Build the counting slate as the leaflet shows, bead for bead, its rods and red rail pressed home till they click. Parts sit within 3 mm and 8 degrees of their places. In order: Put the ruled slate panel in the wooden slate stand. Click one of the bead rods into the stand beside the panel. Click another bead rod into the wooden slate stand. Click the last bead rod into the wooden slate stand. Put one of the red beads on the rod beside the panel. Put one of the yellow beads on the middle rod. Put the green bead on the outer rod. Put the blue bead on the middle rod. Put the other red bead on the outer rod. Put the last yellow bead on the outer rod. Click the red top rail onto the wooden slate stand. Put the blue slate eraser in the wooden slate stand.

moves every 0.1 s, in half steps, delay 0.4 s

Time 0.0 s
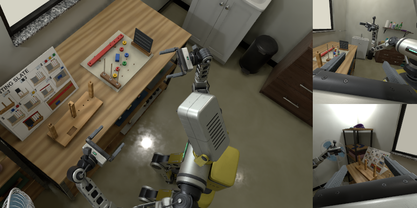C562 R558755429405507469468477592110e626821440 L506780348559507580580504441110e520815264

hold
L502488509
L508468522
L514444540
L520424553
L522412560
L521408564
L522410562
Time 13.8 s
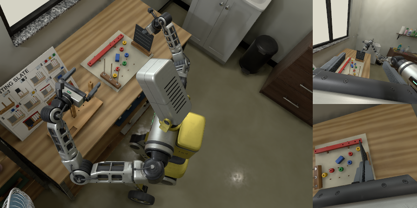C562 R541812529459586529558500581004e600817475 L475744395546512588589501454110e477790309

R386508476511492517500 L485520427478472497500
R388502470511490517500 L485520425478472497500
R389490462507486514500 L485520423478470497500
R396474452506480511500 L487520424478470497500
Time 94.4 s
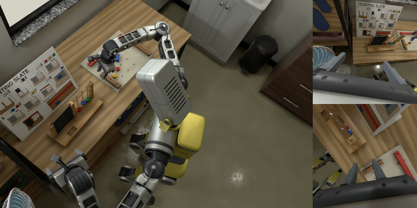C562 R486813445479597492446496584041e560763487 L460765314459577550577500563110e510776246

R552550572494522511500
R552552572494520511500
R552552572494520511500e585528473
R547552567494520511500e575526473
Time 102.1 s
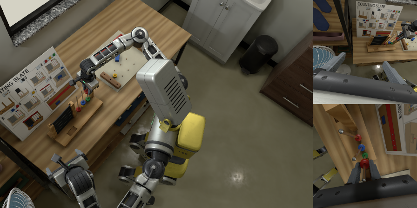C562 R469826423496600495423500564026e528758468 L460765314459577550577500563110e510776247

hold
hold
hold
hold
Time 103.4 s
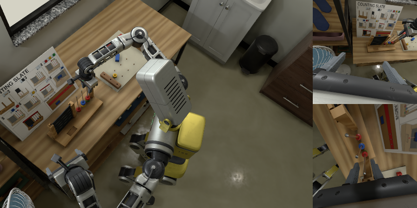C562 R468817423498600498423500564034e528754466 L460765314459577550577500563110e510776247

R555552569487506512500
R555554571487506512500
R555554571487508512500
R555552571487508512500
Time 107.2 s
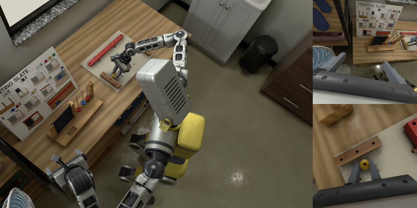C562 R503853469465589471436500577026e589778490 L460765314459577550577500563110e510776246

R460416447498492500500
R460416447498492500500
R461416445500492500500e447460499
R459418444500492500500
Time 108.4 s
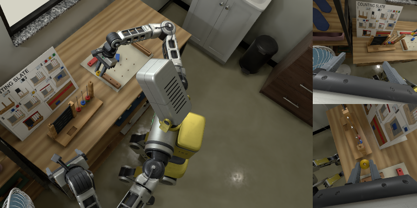C562 R480805438470589467427500568026e564762488 L460765314459577550577500563110e510776247

R484520480
R495516495
hold
hold
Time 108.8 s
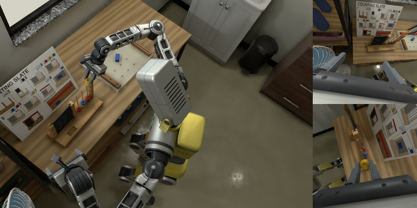C562 R469801424471589465424500565026e548755481 L460765314459577550577500563110e510776247

hold
hold
hold
R500504502500498500500
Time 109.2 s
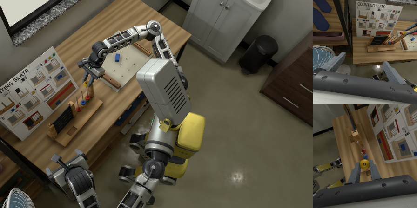C562 R468804422471589465424500564026e545756480 L460765314459577550577500563110e510776247

R499510504
R499516504
R500518502
R500518500
R502518500
R500518500
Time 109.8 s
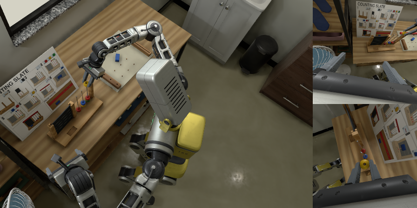C562 R468805422471589465423500564026e545756480 L460765314459577550577500563110e510776247

hold
hold
hold
R500508500505500497500
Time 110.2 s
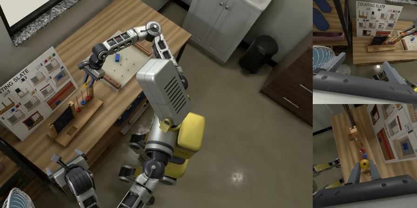C562 R468809423471589465423500564026e545758480 L460765314459577550577500563110e510776247

R500518500512500492500
R500530500517500485500
R500540500520502482500
R500546500524500481500
R500548502524500481500
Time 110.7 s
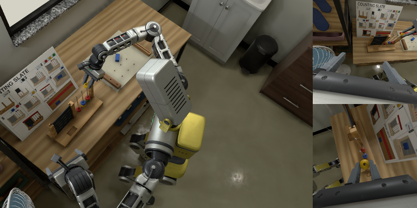C562 R468810422472590466423500564026e544758480 L460765314459577550577500563110e510776247

R500544500523500480500e455492460
R500540500520500482500
R500530500517500487500
R500522500512500492500
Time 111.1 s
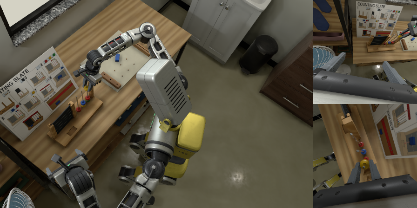C562 R468818422483597480423500564026e536756475 L460765314459577550577500563110e510776247

hold
hold
R500500500500500500500
hold
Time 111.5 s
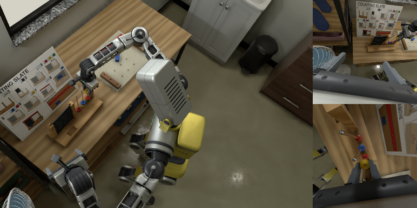C562 R468826423496600495423500564026e528756467 L460765314459577550577500563110e510776247

R500500500500500500509
hold
hold
hold
hold
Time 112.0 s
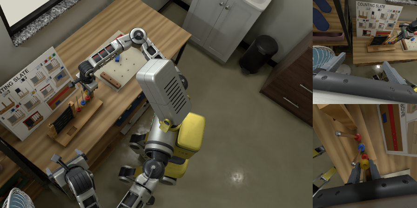C562 R468827423497600497423500564026e527756466 L460765314459577550577500563110e510776247

hold
R500474500
R500444500
R498414500
R501402504500500500508
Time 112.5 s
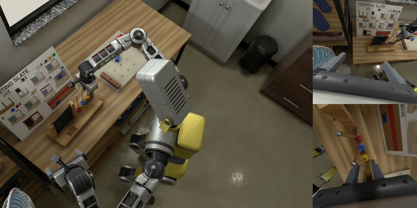C562 R468827423497600497423500564035e527756466 L460765314459577550577500563110e510776247

R505414524
R510444549498500502500
R515488577495498503500e545502540
R520522592495498503500
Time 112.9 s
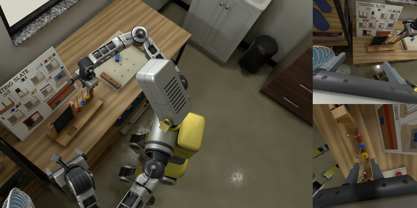C562 R468817423497600497423500564035e528752466 L460765314459577550577500563110e510776247

R522536601495498503500
R521538603495498503500
R521538603495498503500
R521538603495498503500
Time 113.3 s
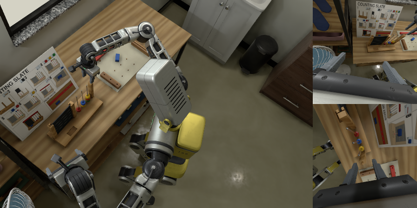C562 R470804432496600495423500563043e535748470 L460765314459577550577500563110e510776247

R522538601495498503500
R521538603497498504500e544524524
R521536603497498505500
R522536601495498505500
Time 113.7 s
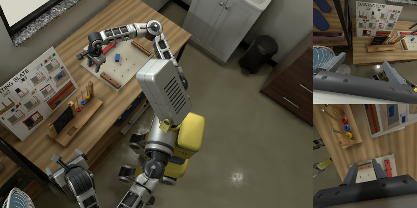C562 R475812454494599491422500562043e547756481 L460765314459577550577500563110e509776247

R522538601495498503500
R522536601495498503500
R521536603497498504500
R521536603497496505500
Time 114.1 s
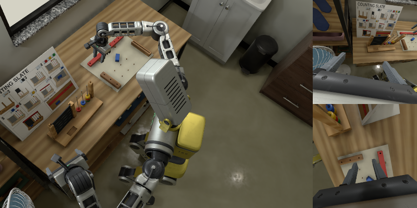C562 R479820475491599488421500561043e557762486 L460765314459577550577500563110e510776247

R520536600495496505500
R519536596495498503500
R512544570
R505548542500500502500
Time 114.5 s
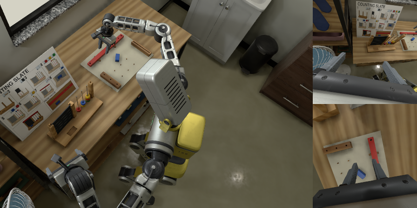C562 R484828497489598484420500560043e560768488 L460765314459577550577500563110e510776247

R501536516
R499520504
R498508500
hold
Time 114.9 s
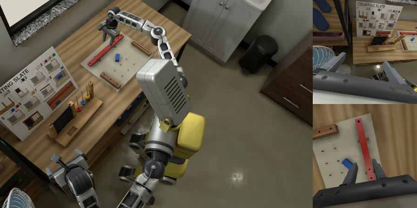C562 R488836516487597480419501558043e555773487 L460765314459577550577500563110e510776247

hold
hold
hold
R497526495
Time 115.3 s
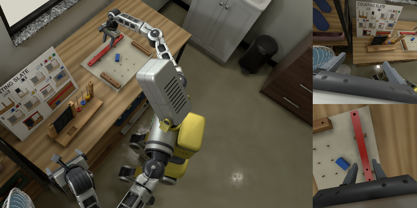C562 R488842518486597480419500558043e553776487 L460765314459577550577500563110e510776247

R496550491
R494558489500498500500
R494548491e485516495
R495528493
hold
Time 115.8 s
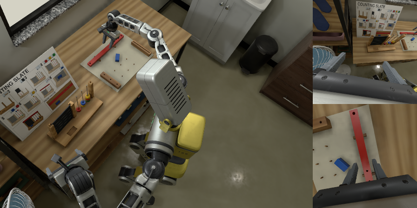C562 R488845517486597480419500558043e553777486 L460765314459577550577500563110e510776247

R500500500
R500500500500500500460
R500500500500500500460
R500500500500500500475
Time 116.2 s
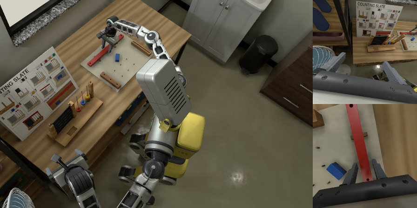C562 R486853516486597480418500558043e550780485 L460765314459577550577500563110e510776247

hold
hold
hold
hold
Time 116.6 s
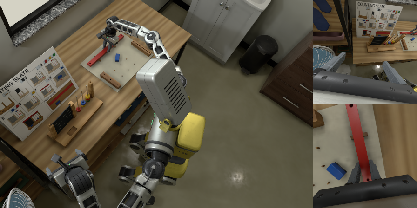C562 R487853516486597480418500558025e550780485 L460765314459577550577500563110e510776247

hold
R500482500
R498462500
R496436491
R492422478
R480428449
R471446422
R464458409500498500500
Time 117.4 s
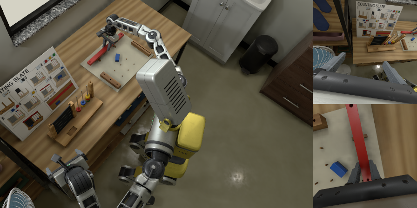C562 R486848516486597480418500558025e551779486 L460765314459577550577500563110e510776247

R464458407e495472497
R462458406498498500500
R464458407
R464460407
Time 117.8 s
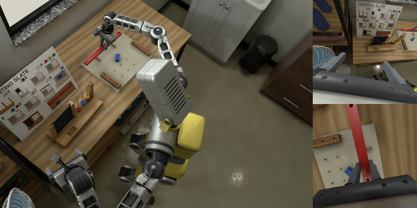C562 R482835503486597481418500558025e556772487 L460765314459577550577500563110e510776247

R464458409500498500500
R464458409
R462458406e462474478
R464460407498498500500e459470473
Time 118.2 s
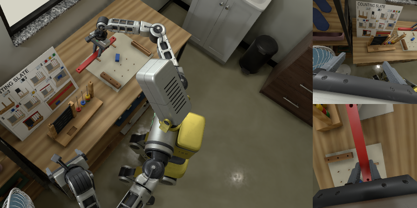C562 R474826484486597480418500557025e554766486 L460765314459577550577500563110e509776247

R464458407e458470469
R464460409500498500500e456472464
R464458409
R466460407500498502500
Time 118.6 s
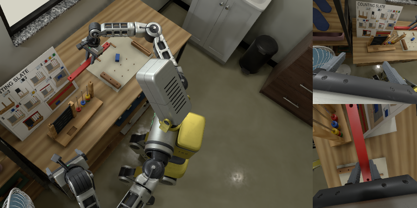C562 R466817464487597480417500556025e547762482 L460765314459577550577500563110e510776247

R467462405500498502500
R471466402
R478470399500498500500
R485476397
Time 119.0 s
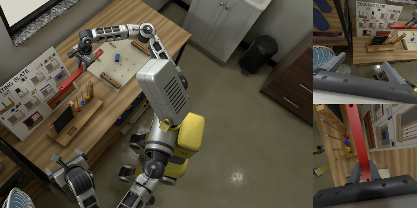C562 R459809444487597480416500555025e537755475 L460765314459577550577500563110e510776247

R491482396e466478448
R495486395498498500500e470480447
R499492400
R500506420500498500500
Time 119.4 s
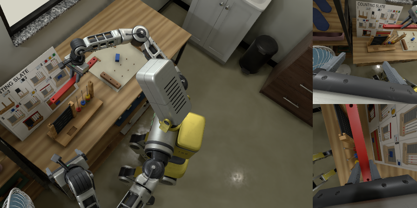C562 R453802423487597480416500554025e528751465 L460765314459577550577500563110e510776247

R501518445
R499522473
R500516492
R500508500
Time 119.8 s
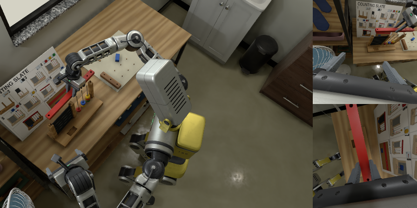C562 R452800402487597480415500553025e521747453 L460765314459577550577500563110e510776247

hold
hold
hold
hold
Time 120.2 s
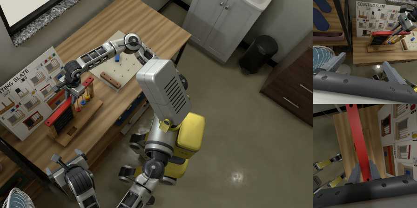C562 R453803396487597480415500553025e518748450 L460765314459577550577500563110e509776247

R500504502
R500508502
R500512502
R500512500500500502500
R500514500
R500514500
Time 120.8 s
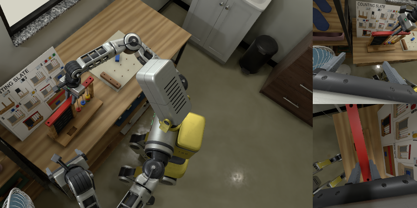C562 R452804397487597480415500553025e518749450 L460765314459577550577500563110e510776247

hold
hold
hold
R500508500
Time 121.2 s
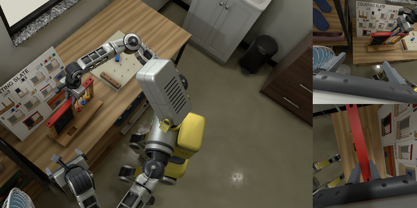C562 R452807397487597479415499553025e518750451 L460765314459577550577500563110e510776247

R500518500
R500524500
R500526500
hold
R502526500
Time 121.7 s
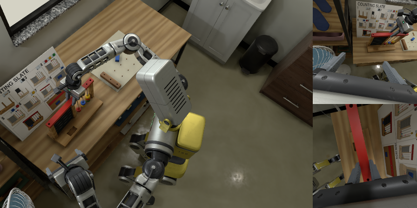C562 R452808397486597479415499553025e518751451 L460765314459577550577500563110e510776247

hold
hold
R502512500
R502502500503498496515
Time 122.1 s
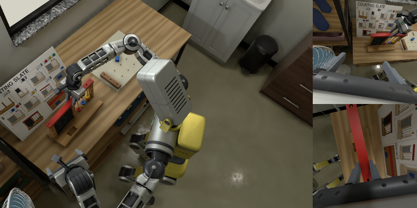C562 R452809397486597479415499553025e518751451 L460765314459577550577500563110e510776247

R502500500
hold
R500498500500500500500
hold
hold
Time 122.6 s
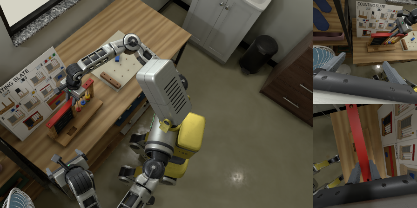C562 R452809397486597479415499553027e518751451 L460765314459577550577500563110e510776247

hold
R500480500
R501462504500502500524
R514452523500506502500
R527456547497512504500e540470541
R542476572497518504500
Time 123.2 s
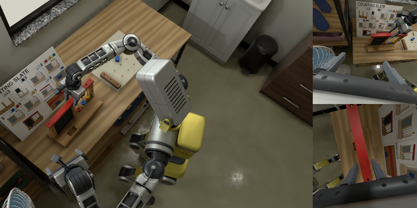C562 R452809397487597480415500552040e518751451 L460765314459577550577500563110e509776247

R551496588497522505500
R555508597497524505500
R557508598497526505500
R556510595497526505500
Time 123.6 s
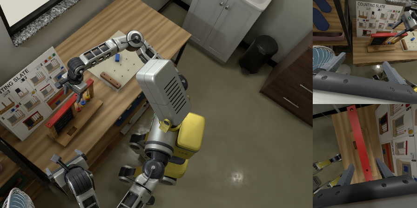C562 R455801402485597480417499556064e522747455 L460765314459577550577500563110e509776247

R556514595497524505500e591520562
R555518597497524505500e595524555
R556522595497526505500
R554526595497526505500
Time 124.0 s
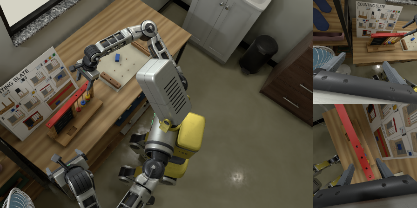C562 R466801421477595481428497570064e539747472 L460765314459577550577500563110e509776247

R554530595497526505500
R554536593497524505500
R553540591497524505500
R551546590497526505500
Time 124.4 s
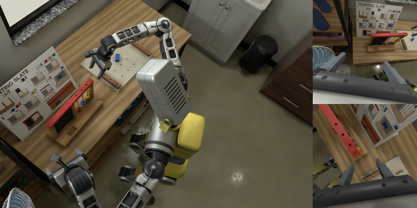C562 R478804442469593483443496582064e559753485 L460765314459577550577500563110e510776247

R551550590497526505500
R549552588497526505500
R549554586497526505500
R549554586497524505500
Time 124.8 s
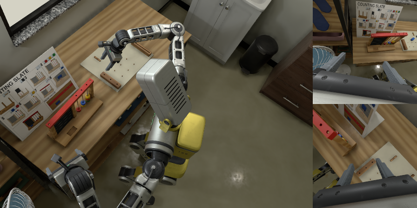C562 R490811461462591487459496591064e579766490 L460765314459577550577500563110e510776247

R549554586497524505500e560548478
R549554588497526505500e554544477
R544554583497524505500e543534478
R530556563499518504500e520508490
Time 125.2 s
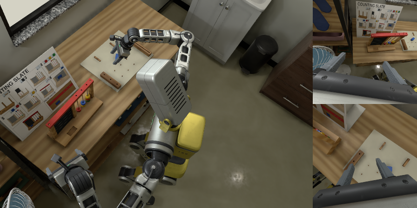C562 R500822480456589492477497597064e597778489 L460765314459577550577500563110e510776247

R508552540500512502500e504486501
R496538520e492480507
R492520507e491484506
hold
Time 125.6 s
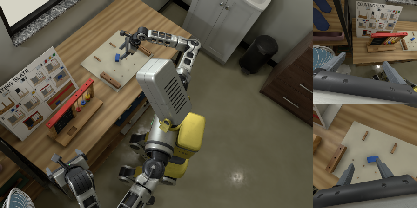C562 R510834498451587498495500600064e608787484 L460765314459577550577500563110e510776247

hold
hold
hold
hold
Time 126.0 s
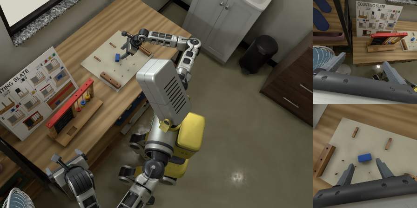C562 R511842504450587500500500600064e607784485 L460765314459577550577500563110e510776247

R488524499
R476546499e461474518
R471552500e456472517
R474542499
R484524499
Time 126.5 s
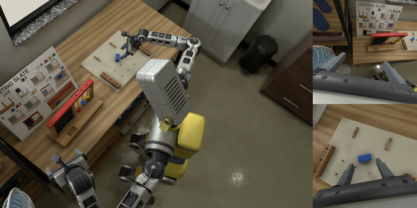C562 R511843504450586500500500600064e607784485 L460765314459577550577500563110e510776247

hold
hold
R500498500500500500460
R500498500500500500460
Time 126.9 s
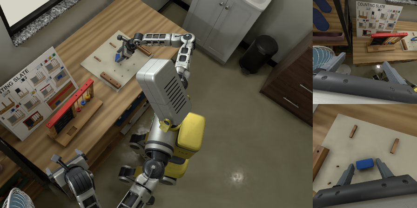C562 R505852504450587500500500600064e599780488 L460765314459577550577500563110e510776247

R500500500500500500460
R500500500500500500490
R500500500500500500490
R500500500500500500490
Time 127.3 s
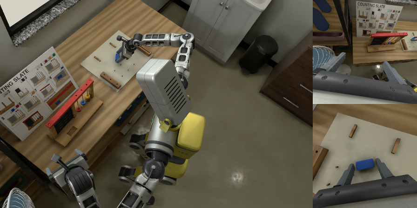C562 R505853504450587500500500600050e598779489 L460765314459577550577500563110e510776247

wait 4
R500482500
R500462498
R497442485500502500500
R492438468500504500500
R484456437500506500500
R480484412500510500500
